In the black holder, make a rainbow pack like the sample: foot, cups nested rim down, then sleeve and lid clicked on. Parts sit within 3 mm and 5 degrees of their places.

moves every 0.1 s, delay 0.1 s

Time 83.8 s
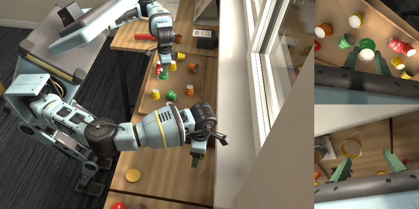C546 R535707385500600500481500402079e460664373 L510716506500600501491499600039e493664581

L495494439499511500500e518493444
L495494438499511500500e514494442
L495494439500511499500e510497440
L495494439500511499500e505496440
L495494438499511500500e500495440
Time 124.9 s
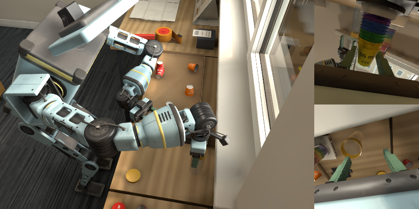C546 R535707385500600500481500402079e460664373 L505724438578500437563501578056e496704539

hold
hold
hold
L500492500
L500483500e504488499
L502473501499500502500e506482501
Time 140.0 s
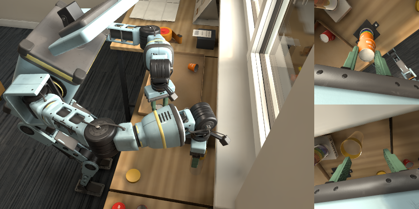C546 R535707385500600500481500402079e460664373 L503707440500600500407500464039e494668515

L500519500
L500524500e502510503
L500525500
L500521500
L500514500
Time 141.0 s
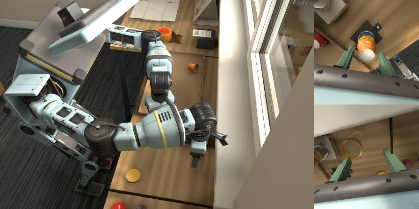C546 R535707385500600500481500402079e460664373 L503720440500600500407500464057e495675516

hold
L500492500
L501484501
L503478508500499500500
L507479517500498500500
L514487532499496499500
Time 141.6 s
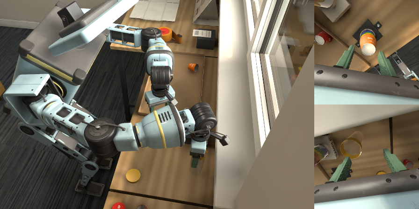C546 R535707385500600500481500402079e460664373 L505712443500600500407500462057e496671519

L520499544499494498500e513500545
L524507552498493498500e512504554
L524510554498493499496e508508556
L524510555498493499500e504509555
L525512556499493498500e500510554
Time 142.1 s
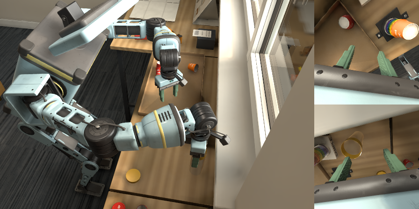C546 R535707385500600500481500402079e460664373 L517715470503600496413501451057e501674547

L525511556499493498500e496509554
L524510556498493499500e493508550
L524511555498493499500e490508548
L525511555498493498500e487507546
L524511555499493498500e485506543
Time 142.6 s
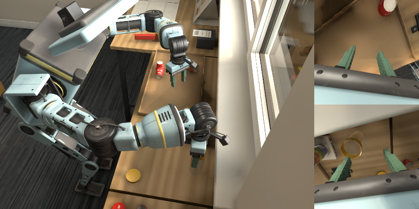C546 R535707385500600500481500402079e460664373 L529720497507600493419502441053e498678569

L524510556498493499500e484505539
L525511556498493499500e482506537
L525511556498493498500e482505533
L524511555498493498500e483504528
L524510555498493499500e483504525
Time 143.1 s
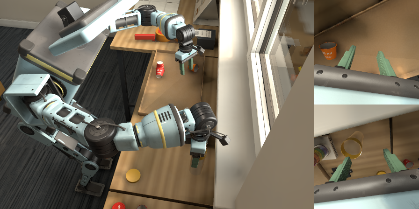C546 R535707385500600500481500402079e460664373 L542726527510599491427501431053e490681590

L524510553498493499500e485502521
L522510549498493499500
L516507537498495499500
L511504524499497499500
L505502512
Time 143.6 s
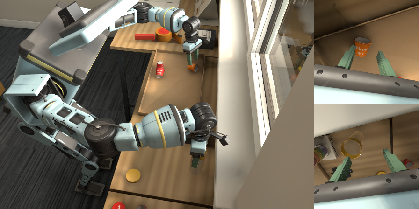C546 R535707385500600500481500402079e460664373 L554731552513598488436499423053e482683601

L502501504
hold
hold
L499504499
L499508499
L499515500
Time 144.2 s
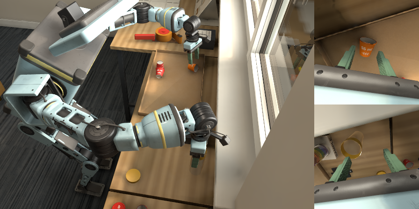C546 R535707385500600500481500402079e460664373 L554732553513598488436500423053e482683601

L499519500500499500500
L499522500
L499521500
L499517501
L499511500
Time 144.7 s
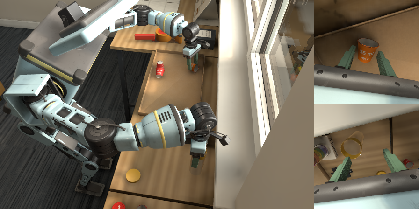C546 R535707385500600500481500402079e460664373 L554742553513598488437500423053e481688601

L499505500
hold
hold
L501500500500499499491
hold
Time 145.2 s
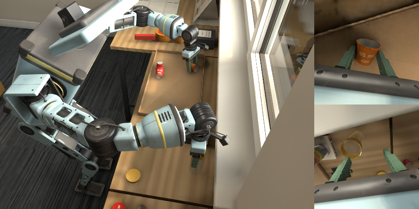C546 R535707385500600500481500402079e460664373 L553744553514598488437500422050e481688601

L500500500500500500500
hold
hold
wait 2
L500500500500500500497
hold
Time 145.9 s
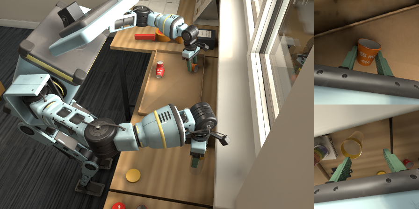C546 R535707385500600500481500402079e460664373 L553744553514598488437500422044e481688601

hold
hold
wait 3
L500492500
L500483500
L500470500e501486501
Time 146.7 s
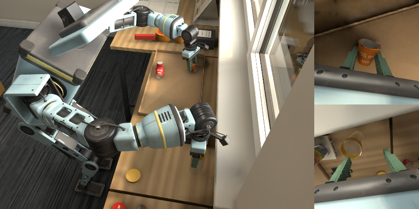C546 R535707385500600500481500402079e460664373 L553743553514598488437500422041e481688601

L500461499500501500500
L501457491499505498500
L501464480499510495500
L502474463499519490500
L503484449499527486500
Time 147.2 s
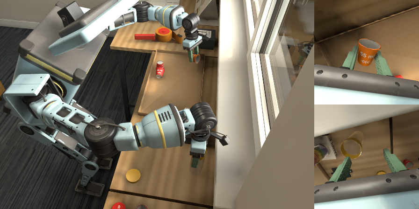C546 R535707385500600500481500402079e460664373 L554723547518597486429503430041e483681600

L504490439499531483500e511500486
L505493435500532480500e513501482
L505493435502532478500e512503482
L504493435503531478500e513504479
L503493435504530477500e515505474
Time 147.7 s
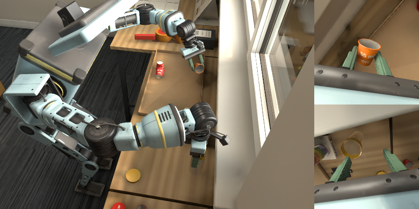C546 R535707385500600500481500402079e460664373 L556718514538587470408533479041e489682590

L504492435506529476500e515504471
L504492436507528475500e515503468
L502491436508527473500e514500467
L494492441509525472500e511500471
L485492446510523472500
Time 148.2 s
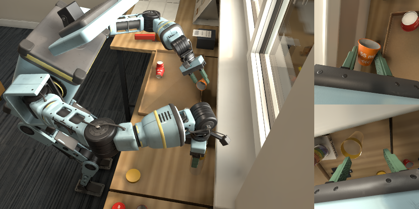C546 R535707385500600500481500402079e460664373 L557714479556570456436570530041e497683574

L471491455512522471500
L458491462513520471500
L451491466513518470500
L449491467513517469500
L448490467515515469500
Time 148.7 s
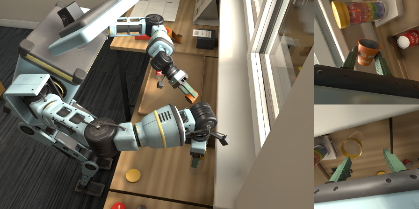C546 R535707385500600500481500402079e460664373 L539710459568549446490580560041e499683566

L447490468516513469500e506491462
L447490468516511468500e505487455
L447491468516509468500e502487447
L446491467517507467500e497486437
L448492469517506468500e490484433
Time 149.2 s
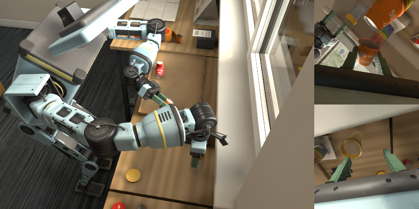C546 R535707385500600500481500402079e460664373 L508704440577520439549543576041e501677537

L453496473515504471500
L462502478512502477500
L476507486508501485500
L488509493504500493500
L496506498501500497500
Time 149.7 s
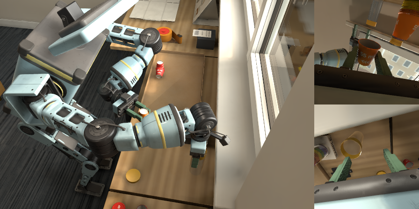C546 R535707385500600500481500402079e460664373 L489704429578501437563502578041e495674516

hold
hold
hold
L505500502
L512501506
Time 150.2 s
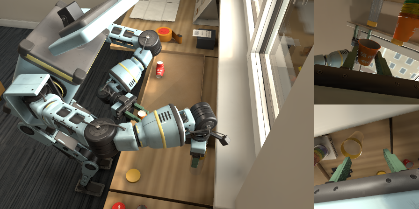C546 R535707385500600500481500402079e460664373 L488706429578499437563500578041e494675514

L522501512
L528501516
L531502517
L528504516e507491525
L520507511e504496516
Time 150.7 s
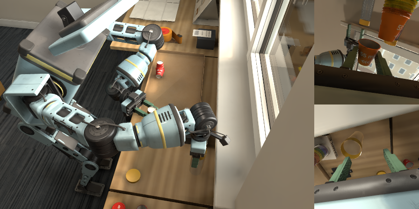C546 R535707385500600500481500402079e460664373 L499706435578499437563500578041e498673525

L511511506
L504518503
L501523501
L500522500
L500519500
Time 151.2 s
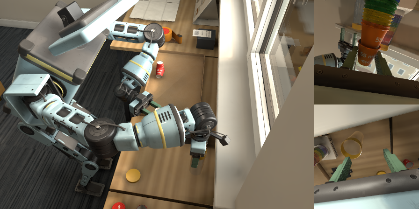C546 R535707385500600500481500402079e460664373 L505714438578500437563500578041e499676529

L500514500
L500508500500500500515
L500504500
hold
hold
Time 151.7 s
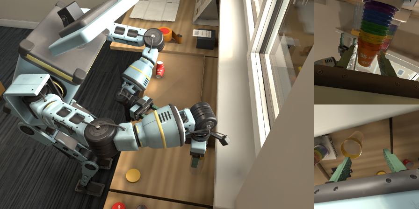C546 R535707385500600500481500402079e460664373 L505720438578499437563500578056e499680528

hold
hold
L500492500
L500483500e501485502
L501472501500500502500e502477507
L503467502499500506500e502477513
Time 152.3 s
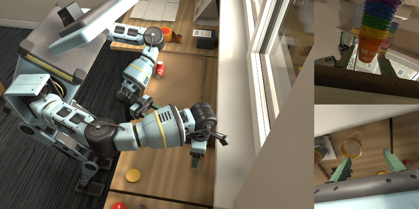C546 R535707385500600500481500402079e460664373 L505717438578499437563500578056e499678528

L509473505497499515500e503481522
L515484508494497524500
L519497512493495533500
L521504514492492539493
L521508515492488541500e501500528
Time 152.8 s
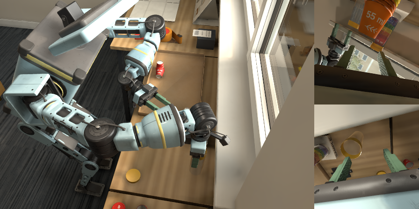C546 R535707385500600500481500402079e460664373 L512706442576527441552531580056e501671544

L521508516493486541500
L520508516494483540500
L520508517496479538500
L519507517498476537500
L518507517500475536500
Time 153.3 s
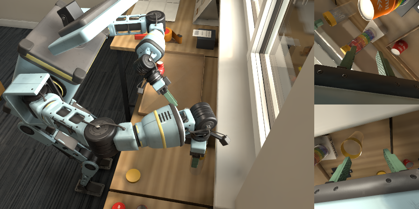C546 R535707385500600500481500402079e460663373 L523710451556571457489558581049e501671551

L518506517502473534500
L518505517505471532500
L517505518507469529500
L516505518509468527500
L515509516510471523500
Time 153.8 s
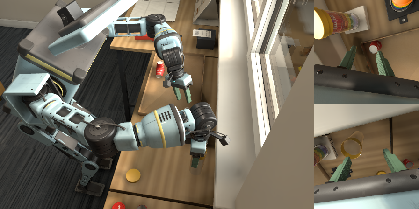C546 R535707385500600500481500402079e460663373 L532712459524595481428531562049e501671544

L512516513510476517500
L508528508507485510500e498508481
L505535504504492505500
L502530502
L501521501
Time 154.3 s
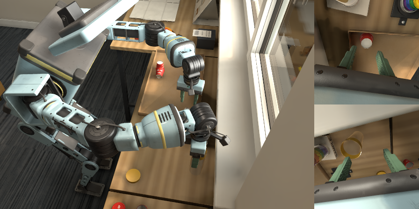C546 R535707385500600500481500402079e460664373 L538725465499600500405499532049e500676531

L500511501
L500504500
hold
hold
L500505500
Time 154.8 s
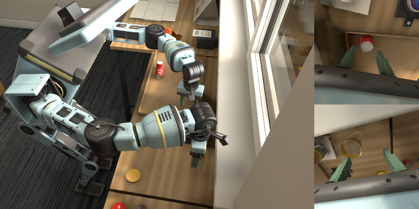C546 R535707385500600500481500402079e460664373 L538729465500600500405500532049e500678532

L500511500
L500518500
L500522499
L500520499
L500513500
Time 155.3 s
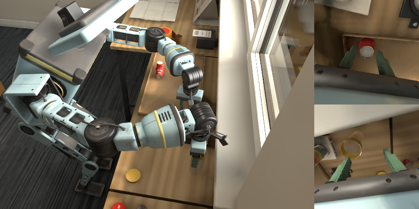C546 R535707385500600500481500402079e460664373 L538737464500600500405500532049e500681532

L500506500
hold
L500500500
L500500500500500500493
hold
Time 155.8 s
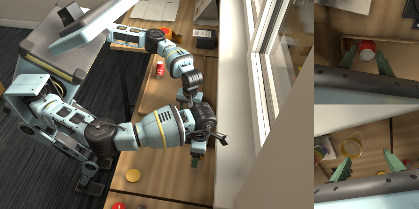C546 R535707385500600500481500402079e460664373 L538740464500600500405500532042e499683531

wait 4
L500500500500500500497
L500500500500500500497
hold
hold
hold
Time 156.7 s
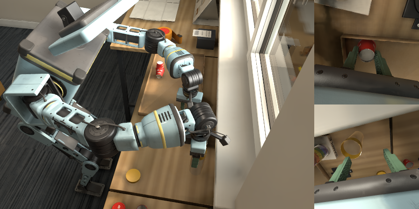C546 R535707385500600500481500402079e460664373 L538740464500600500405500532039e499683531

hold
L500492500
L498482499500499500500
L493469495500496500500e501481499
L485461489500492500500e500476497
L474455481500485500500
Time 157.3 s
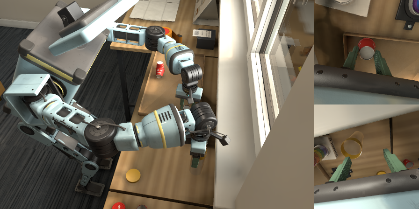C546 R535707385500600500481500402079e460664373 L535728462500600500404500527039e500676531

L464456474500479500500
L460457470500476500500
L458458469500476500500
Re499500500 L458459470500476500500e490475476
L460465471500477500500e488476476
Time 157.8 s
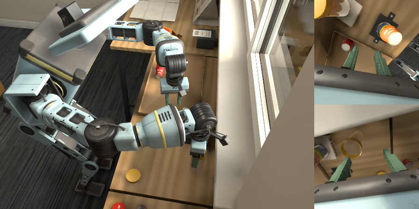C546 R535707385500600500481500402079e460664373 L514705447500600500401500485039e496665521

L468481477500481500500
L478499484500486501500
L489510492500492501500
L496515497
L499511499
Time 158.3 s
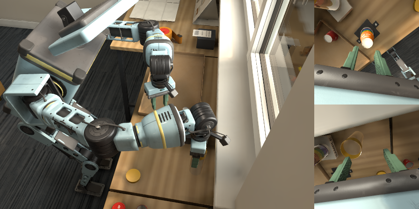C546 R535707385500600500481500402079e460664373 L503704440500600500407500464039e494663515

hold
hold
L502495502
L504492504500501500500
L512497509500502500500
L520506516500503500510
